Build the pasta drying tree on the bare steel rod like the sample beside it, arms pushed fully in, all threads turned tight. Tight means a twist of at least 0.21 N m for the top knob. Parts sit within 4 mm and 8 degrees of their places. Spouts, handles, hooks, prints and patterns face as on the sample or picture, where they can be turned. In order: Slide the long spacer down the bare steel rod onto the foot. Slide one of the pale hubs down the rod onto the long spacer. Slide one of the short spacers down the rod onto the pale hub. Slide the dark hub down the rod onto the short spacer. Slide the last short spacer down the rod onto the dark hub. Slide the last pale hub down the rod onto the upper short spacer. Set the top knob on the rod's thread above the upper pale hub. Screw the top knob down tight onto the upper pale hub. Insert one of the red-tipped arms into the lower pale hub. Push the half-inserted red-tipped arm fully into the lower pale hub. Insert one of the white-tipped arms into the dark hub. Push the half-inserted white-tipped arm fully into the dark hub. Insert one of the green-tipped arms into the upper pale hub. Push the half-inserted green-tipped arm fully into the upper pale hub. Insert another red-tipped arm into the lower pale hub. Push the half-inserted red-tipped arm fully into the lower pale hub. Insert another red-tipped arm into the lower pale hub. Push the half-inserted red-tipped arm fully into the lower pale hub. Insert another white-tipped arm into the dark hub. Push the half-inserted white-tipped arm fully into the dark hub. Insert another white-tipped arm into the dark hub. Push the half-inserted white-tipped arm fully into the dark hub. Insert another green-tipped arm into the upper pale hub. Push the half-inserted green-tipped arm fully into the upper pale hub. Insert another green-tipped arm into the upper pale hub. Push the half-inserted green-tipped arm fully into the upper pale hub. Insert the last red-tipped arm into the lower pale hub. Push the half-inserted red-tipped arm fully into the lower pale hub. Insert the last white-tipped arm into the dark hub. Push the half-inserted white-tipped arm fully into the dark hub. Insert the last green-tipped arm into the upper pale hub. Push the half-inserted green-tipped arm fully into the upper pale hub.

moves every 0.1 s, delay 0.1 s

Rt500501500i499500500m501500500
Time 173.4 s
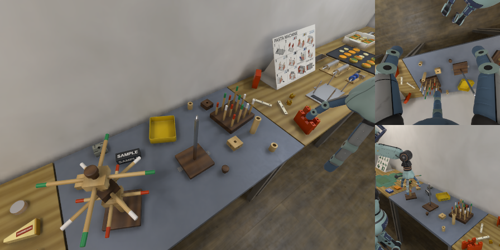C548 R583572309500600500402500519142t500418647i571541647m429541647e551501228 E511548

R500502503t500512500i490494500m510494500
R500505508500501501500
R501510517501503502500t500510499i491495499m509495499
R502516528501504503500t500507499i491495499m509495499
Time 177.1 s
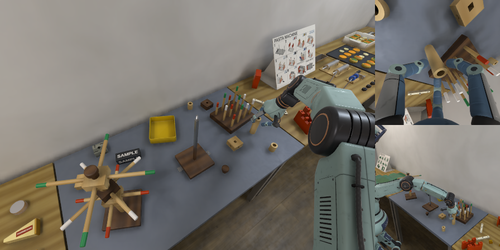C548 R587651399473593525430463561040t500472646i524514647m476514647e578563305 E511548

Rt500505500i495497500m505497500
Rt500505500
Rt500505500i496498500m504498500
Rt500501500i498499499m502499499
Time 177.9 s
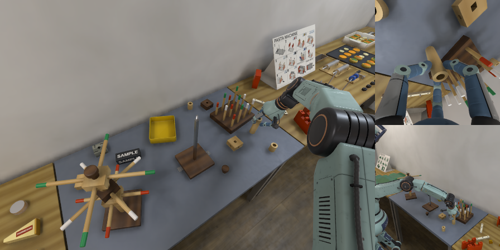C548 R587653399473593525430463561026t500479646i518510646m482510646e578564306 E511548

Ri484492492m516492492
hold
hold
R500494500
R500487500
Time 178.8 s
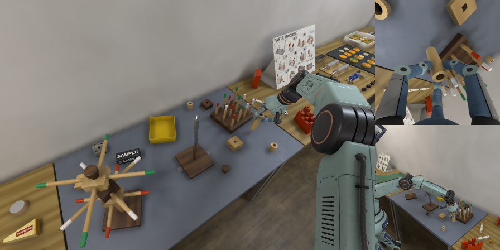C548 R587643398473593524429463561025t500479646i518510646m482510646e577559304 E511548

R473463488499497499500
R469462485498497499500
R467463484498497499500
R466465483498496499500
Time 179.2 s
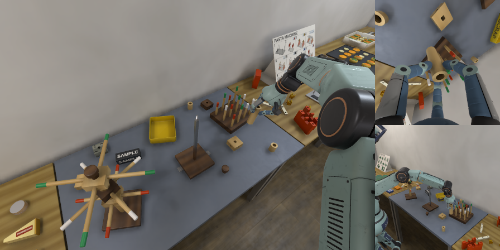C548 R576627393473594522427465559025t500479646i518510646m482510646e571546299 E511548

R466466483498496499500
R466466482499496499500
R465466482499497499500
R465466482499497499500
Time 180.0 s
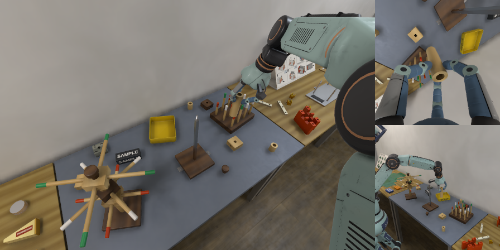C548 R546598378475595517420470551025t500479646i518510646m482510646e556523281 E511548

R464469479499497499500
R464470479499497499500
R464471478499496500500
R463472478500496500500
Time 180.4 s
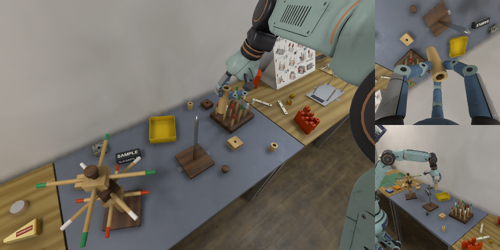C548 R530584369475596515417471548025t500479646i518510646m482510646e550517273 E511548

R465476479500497500500
R469480481499497500500
R474484484499497500500
R481490489500498500500
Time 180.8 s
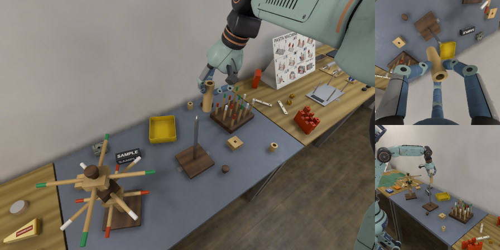C548 R515574360475596513415472544025t500479646i518510646m482510646e547512266 E511548

R488494493
R493496496
R497498498
hold
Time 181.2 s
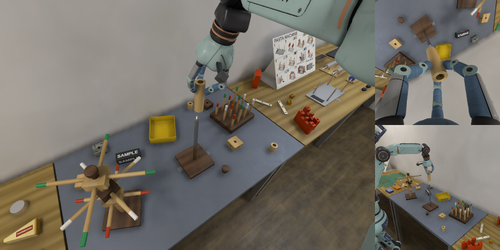C548 R509570356475596513414472542025t500479646i518510646m482510646e545511263 E511548

R500500500
hold
R500501500
R500506500
R499512501
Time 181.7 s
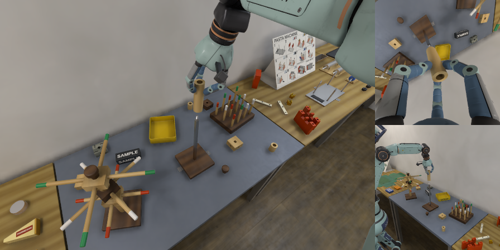C548 R509571356475596513414472542025t500479646i518510646m482510646e545511263 E511548

R499517501
R499520501
R500520500
R500519500i483493492m515491492
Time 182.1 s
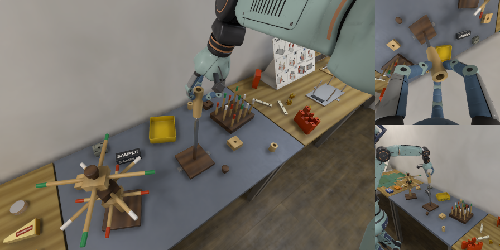C548 R508578356475596513414472542025t500479646i518510646m482510646e545511263 E511548

R500519500
R500521500501500501500
R501528500502500504500
R501535499503500507500
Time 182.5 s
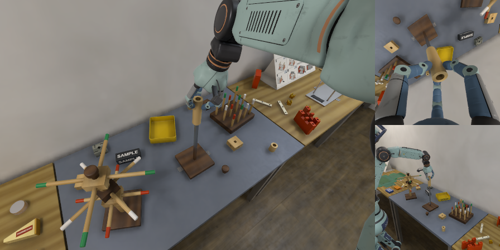C548 R508588356474595514414470542025t500479646i517510646m482509646e545512264 E511548

R501540500504500508500
R501542500505500509500
R501543500505500509500
R501544500504500509500
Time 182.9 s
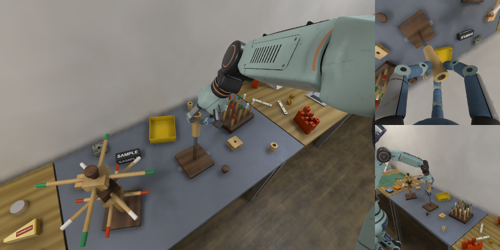C548 R508605356462591519418458539025t500480646i518511647m482510646e547512266 E511548

R501543500503500506500i484490491m516491492
R500543501502500503500
R499543501
R499543501
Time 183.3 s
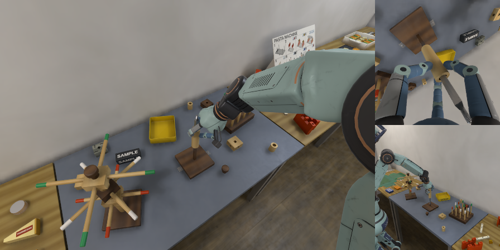C548 R509624356456587522421451538025t500481645i518512647m482511647e547516272 E511548

R499543501
R499540501
R499534501
R499526501t500510496i483489490
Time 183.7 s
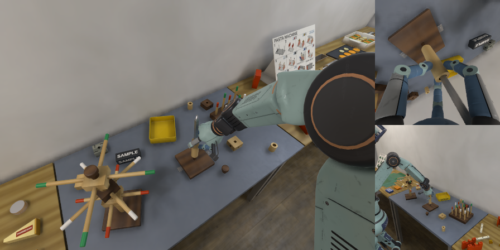C548 R509642356456587522421451538025t500481645i518512647m482512647e546523281 E511548

R499517501m517489490
R499510501
R499505501
hold
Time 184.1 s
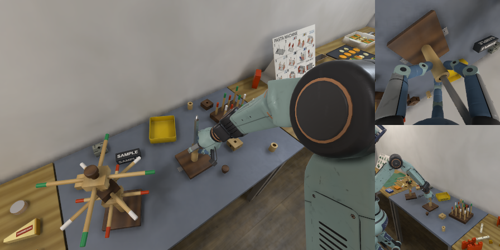C548 R509648356456587522421451538025t500481645i518512647m482512647e545527286 E511548

hold
Rt500493500i504502500m496502500
Rt500494499i505503500m495503500
Rt500494500
Rt500497501i506503501m494503501
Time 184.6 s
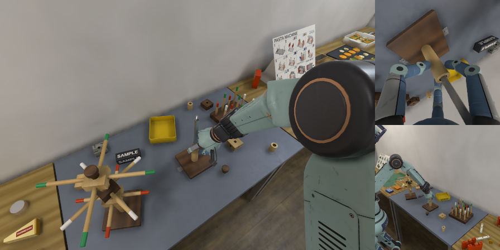C548 R509649356456587522421451538034t500476644i522514647m479514647e546527286 E511548

Rt500499502i506503501m494503501
Ri506503501m494503501
Rt500500501i506502500m494503500
Ri506502500m494502500
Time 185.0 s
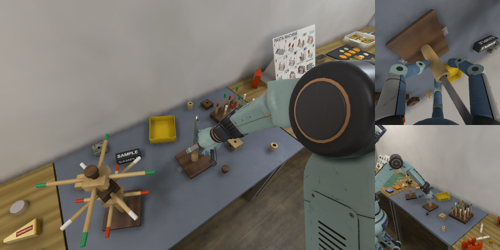C548 R509649356456587522422450537044t500474646i528517648m472517648e546527286 E511548

Ri505502500m494502500
Ri505503500m494503500
Ri505503500m494503500
Ri505503500m494503500
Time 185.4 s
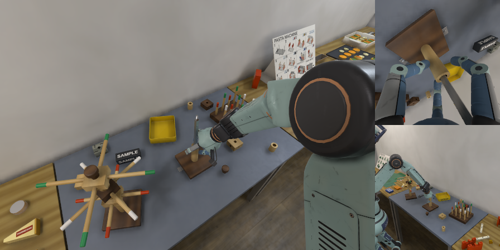C548 R509649356456587522422450537054t500474646i534520648m465520648e546527286 E511548

R500499500i505503499m494503499
R500494500i505503499m495503499
R500488500i505503499m495503499
R502483498i504503500
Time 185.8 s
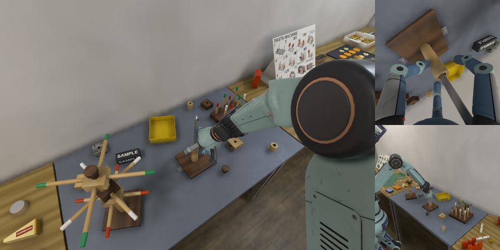C548 R509647356456587522422450537064t500474646i540523647m459523647e546527285 E511548

R506479497i503502500
R515477493
R522478490
R525481490500499500500
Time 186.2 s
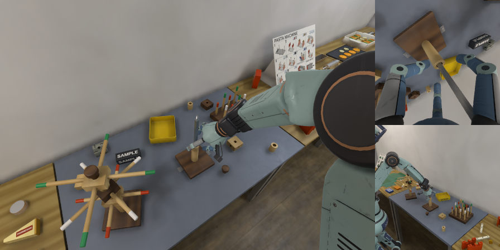C548 R513638353456587522422450537068t500474646i543525647m456525646e548522280 E511548

R523486493500497499500
R523493501500493497500
R524500509500490496500
R525506514500487495500
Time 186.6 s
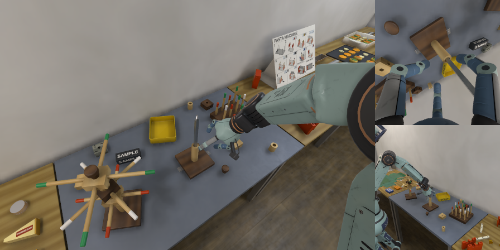C547 R524633352456588520418452531068t500474646i544525647m456525646e552518275 E511548

R526508517500484494500
R525510519500483493500
R525511520501483493500
R524512520501483493500
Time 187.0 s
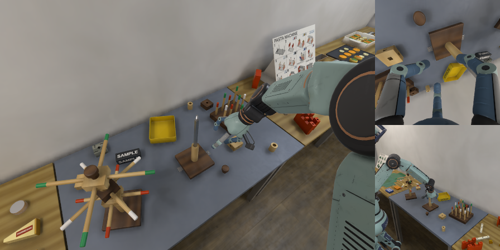C548 R535636359461592510409460511068t500474646i544525647m456525646e555524283 E511548

R524512520500484494500
R524512520500484493500
R523512520501483493500
R523513519501483493500
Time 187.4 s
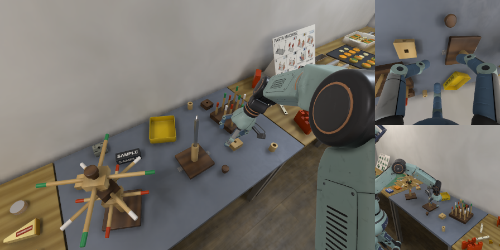C548 R546642368469595501406469487068t500474646i544525647m456525646e558534292 E511548

R523514519500484493500
R523514520500484493500
R522515520501484493500
R520517518501485494500
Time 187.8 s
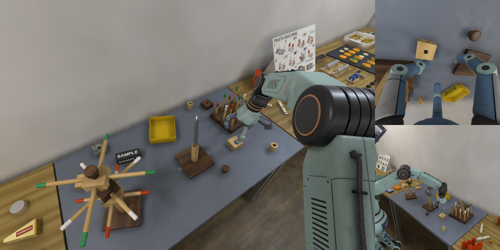C548 R556648376479598494409478464068t500474646i544525647m456525646e560546301 E511548

R518519515500487495500
R512520510500491496500
R506519505501495497500
R502514502
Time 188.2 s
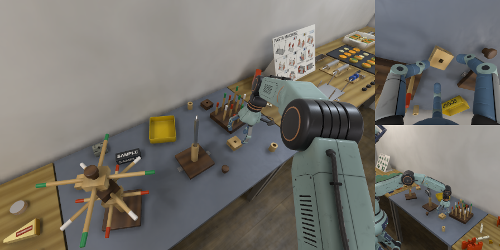C548 R563656381487599491416484449068t500474646i544525647m456525646e561558307 E511548

R501509500
R500505500
hold
hold
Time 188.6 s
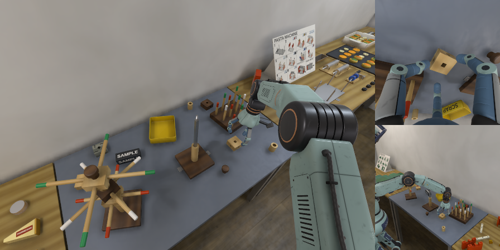C548 R563660382488599492416485448068t500474646i544525647m456525646e561561308 E511548

hold
R500506500
R500513500500499500500
R499519500
R499521500500499500500
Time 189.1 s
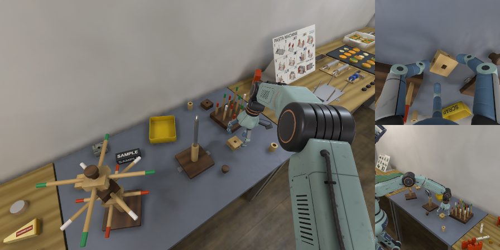C548 R563662381488599492416485447068t500474646i544525647m456525646e561562309 E511548

R499517500
R500511500
R500505500
hold
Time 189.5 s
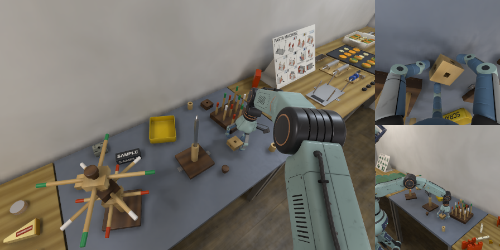C548 R563669381488599492417485447068t500474646i544525647m456525646e561567310 E511548

hold
Ri491494500m510495500
Ri486491501m514492502
Ri486492500m514492501
Ri486492500m514492500
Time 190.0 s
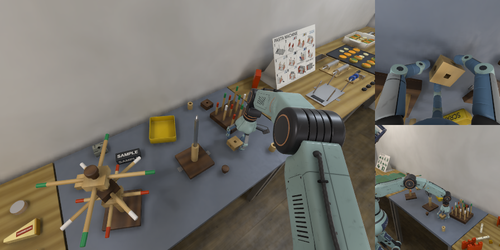C548 R563670381488599492417485447058t500474646i537521647m463521647e561567310 E511548

Ri485493499m516492498
Ri484494499m515493498
Ri481495496
Rm513498497
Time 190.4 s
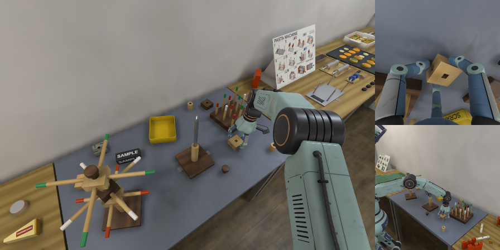C548 R563670381488599492417485447045t500474646i530514649m470513649e561567310 E511548

Rm514499497
Rm515499497
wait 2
R500495500
R500487500
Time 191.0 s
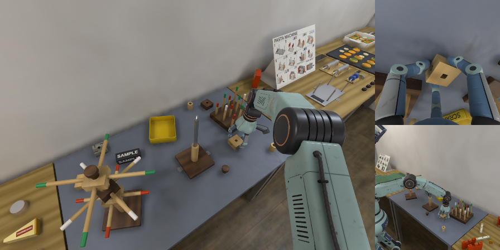C548 R563670381488599492417485447045t500474646i529513649m469513649e561567310 E511548

R499476500
R497466499
R491459497499500501500
R485455495
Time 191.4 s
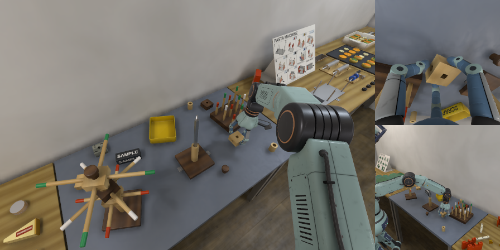C548 R562660381488599492417485447045t500474646i529513649m469513649e561561308 E511548

R480454493
R477453492
R477454491
R477455491499500501500
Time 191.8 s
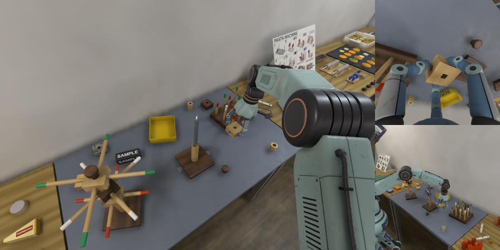C548 R554640379487599491417484447045t500474646i529513649m469513649e557548302 E511548

R477455490
R475455490
R474455489
R474457489
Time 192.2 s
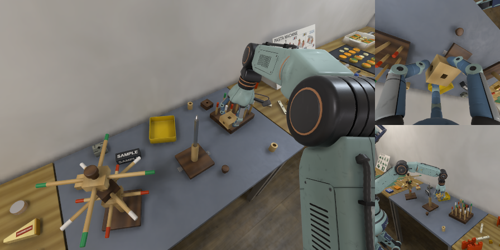C548 R544620375486599491417484447045t500474646i529513649m469513649e552538295 E511548

R474458488
R473458487500500501500
R470460485
R468464484
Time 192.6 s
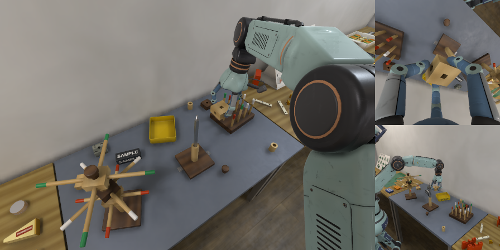C548 R532602369486599491417484447045t500474646i529513649m469513649e548530288 E511548

R467471483
R468479483500499500500
R473487485
R479494488
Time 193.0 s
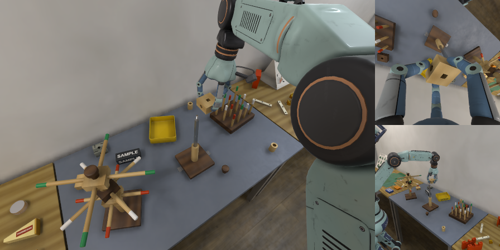C548 R518589362486599492417484447045t500474646i529513649m469513649e543524282 E511548

R486498493499500500500
R492499496
R496500499
hold
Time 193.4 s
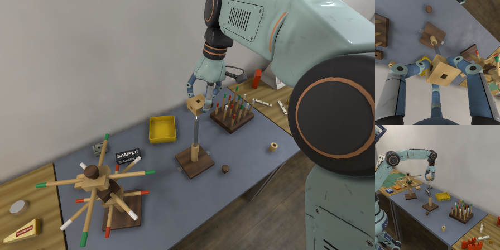C548 R512587358487599491417484446045t500474646i529513649m469513649e541522279 E511548

R500500500
hold
R500501500
R500505499500500501500
R500510499499499502500
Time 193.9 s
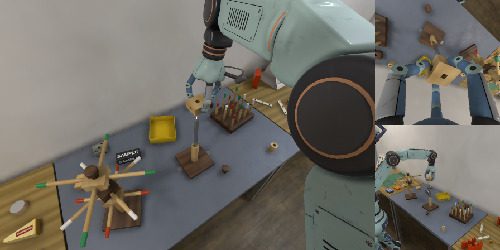C548 R511588358486599491417484446045t500474646i529513649m469513649e540522280 E511548

R500515499498499502500
R500520499498499503500
R500520500
R501518500
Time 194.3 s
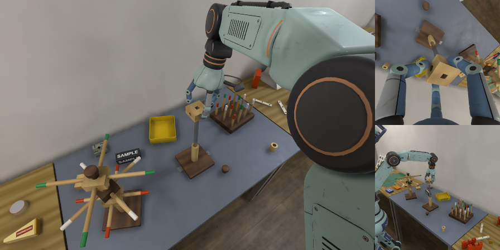C548 R511595358483598488419479446045t500474646i529513649m469513649e541523280 E511548

R500517500
R500519500499500500500
R501523500497500503500
R501528501496500506500
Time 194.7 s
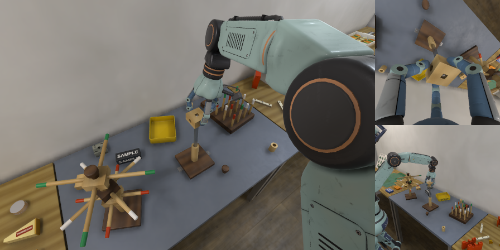C548 R511603358482598487419478446045t500474646i529513649m469513649e541524282 E511548

R501534501495500508500
R501538501494500509500
R501540501496501507500
R501539500498501504500
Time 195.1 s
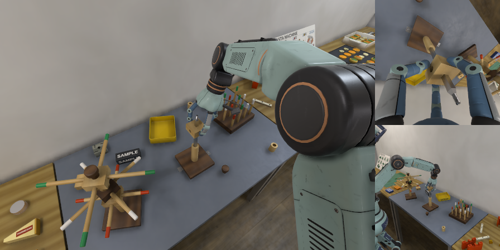C548 R511618358471593479422464448045t500474646i529513649m469513649e543530289 E511548

R500538500
R500536500
R500530500
R500523500
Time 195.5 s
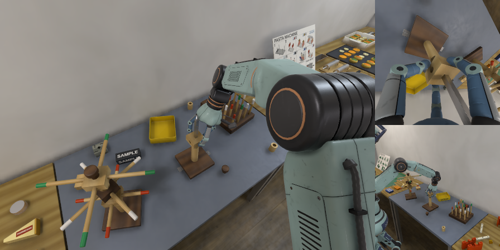C548 R511634358469593479423462449044t500474646i528513649m469513649e543536294 E511548

R500515500
R500509500
R500504500
hold
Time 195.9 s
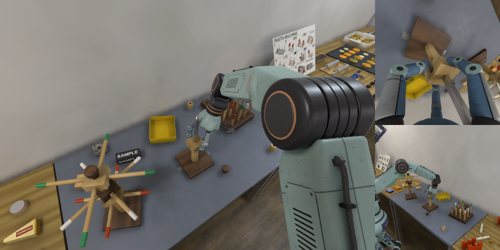C548 R511640358469593479423462449044t500474646i528513649m469513649e543539296 E511548

hold
Rt500489500i517510500m483510500
Ri518510501m482511501
Ri520511501m480511500
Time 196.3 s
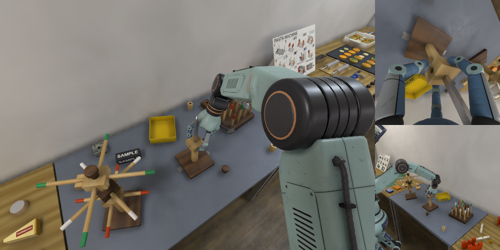C548 R511640358469593479423462449057t500468646i534517649m463517650e543539296 E511548

Ri513508498m490507498
Ri502503497m501503497
Ri497501498m505501498
Ri496500499m505500499
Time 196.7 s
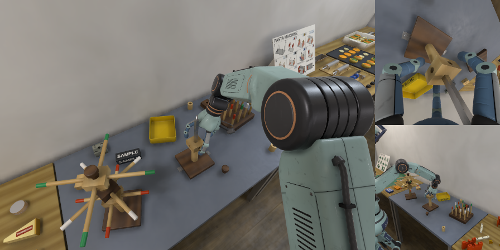C548 R511640358469593479423462449080t500463646i547525648m452525648e543539296 E511548

Ri497500499m503500499
hold
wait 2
R500494500
R500486500
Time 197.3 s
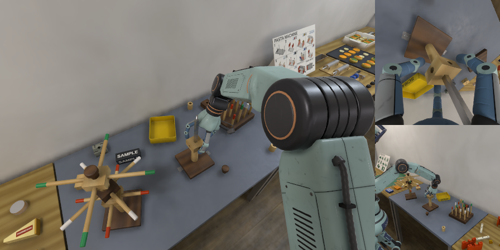C548 R511640358469593479423462449076t500463646i544525647m456525647e543539296 E511548

R500474499
R500463499
R500454500
R499449500
